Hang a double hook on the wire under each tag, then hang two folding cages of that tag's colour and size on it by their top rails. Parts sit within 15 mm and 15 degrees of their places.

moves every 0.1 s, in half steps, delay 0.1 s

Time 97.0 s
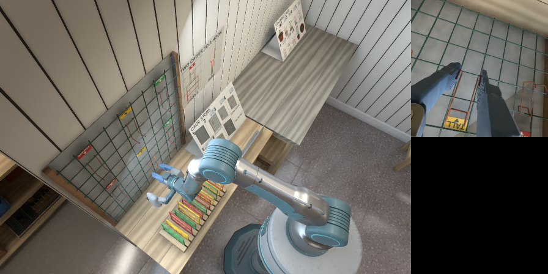C560 R448799373430553548443500418038e520674332

hold
hold
R484494511498500498500
R465494522497500495500
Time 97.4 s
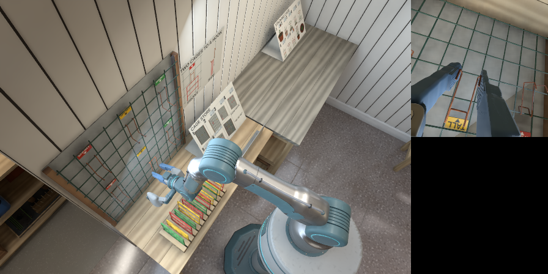C560 R447799374430553548443500418038e520674332

R454492530497500493500
R458494531497500495500
R470502521496500497500
R486512512
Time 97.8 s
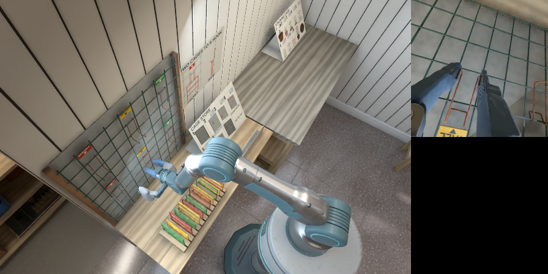C560 R438798380432557547443500418038e520675334

R498520502
R502520500500500500500
R504524499
R502520500
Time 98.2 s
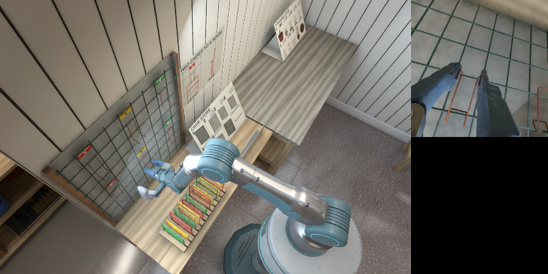C560 R438803380433557547443500418038e518680334

R502512500
hold
hold
hold
R500498498500500500512
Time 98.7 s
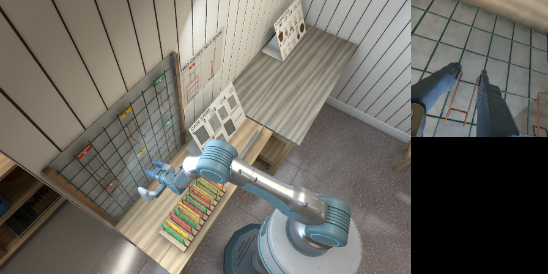C560 R438805380433557547443500418038e518681335

R499498496
hold
hold
hold
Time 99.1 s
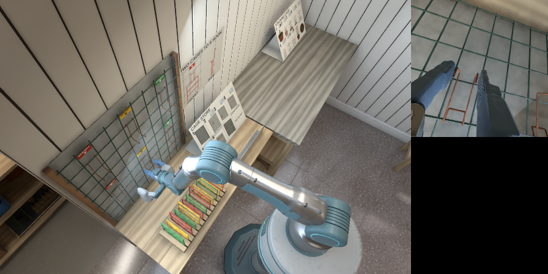C560 R437805379433557547443500418050e517682334

R521494488
R539492475
R558490462
R565492457
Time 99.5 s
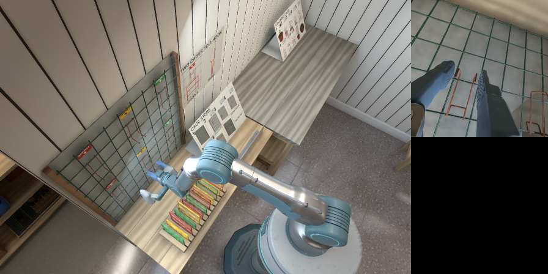C560 R443805375433557546443500418050e518678333

R567492455
R565494457
R556492463
R544494473
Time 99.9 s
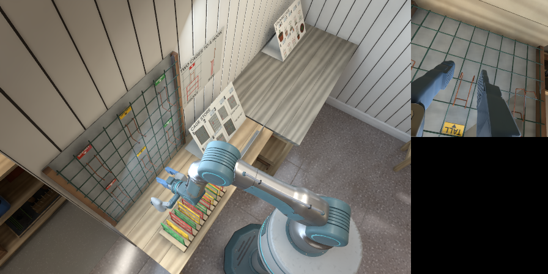C560 R456804366432557546443500418050e519674329

R523496486
R509498496
hold
hold
hold
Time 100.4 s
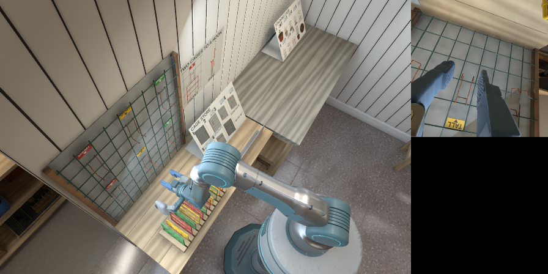C560 R458803365433557547443500418050e519673328

B500496500
B501485500
B502469500
B503454501
B503445501
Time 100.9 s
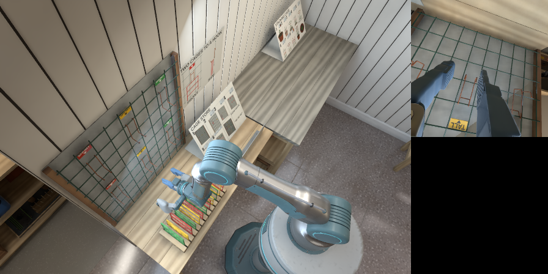C560 R462803371433557547443500418050e524673338

B504442501
B504445500
B503454500
B501468500
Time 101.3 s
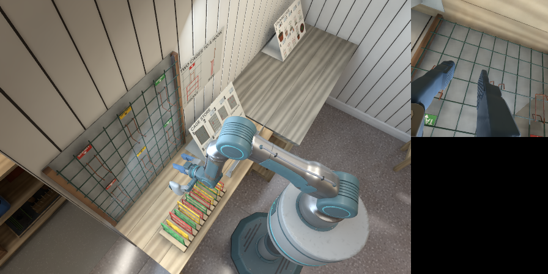C560 R474803391432557546443500418050e535673356

B501485500
hold
hold
hold
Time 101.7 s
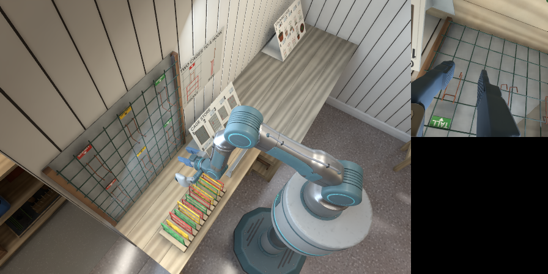C560 R477803395432557546444500417050e537673359

R506496503
hold
hold
hold
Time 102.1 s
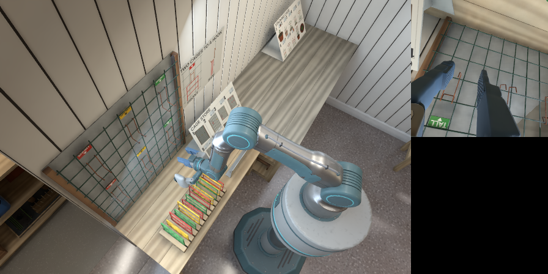C560 R477803395433557546443500418050e537673359

R510502500494496501474
R516506501486492499500
R524510502478488500500
R528512501472486499500
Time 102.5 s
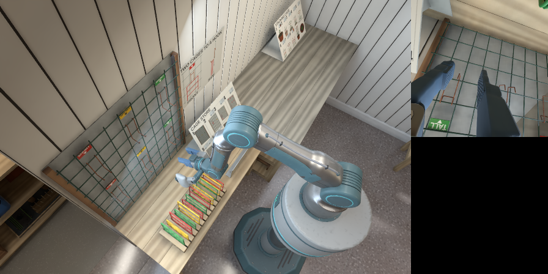C560 R478804395431560541446495416040e539672364

R533516500470484498500
R530514502470484498500
R531514500472484499500
R529512499472484499500
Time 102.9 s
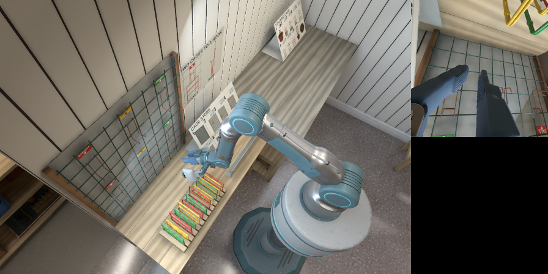C560 R484808395428567521455478413024e545671375

R531514498474486499500
R529512499474486499500
R529512499474486499500
R526510501474484499500
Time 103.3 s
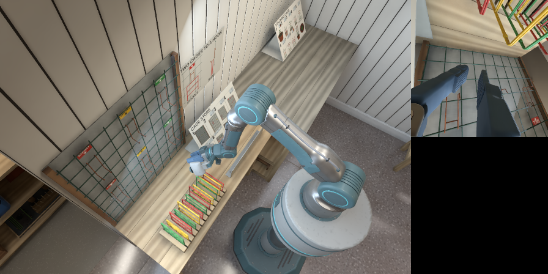C560 R489811395428569501463463415024e551673385

R529510499474484499500
R529510499474486499500
R529512497472486499500
R529512497472484499500
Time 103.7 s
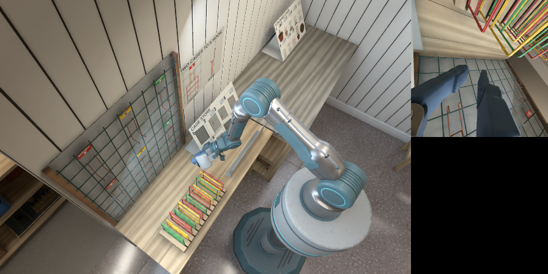C560 R495813396429568482471448419024e557677395

R531512498470482498500
R535512498468482498500
R537512499468482498500
R537512499468482498500
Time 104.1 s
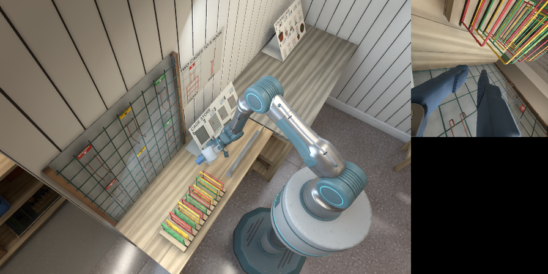C560 R501816396433562460479432430024e562686404

R537512499465480500500
R537512499465480500500
R539512499466482498500
R537510497466482498500
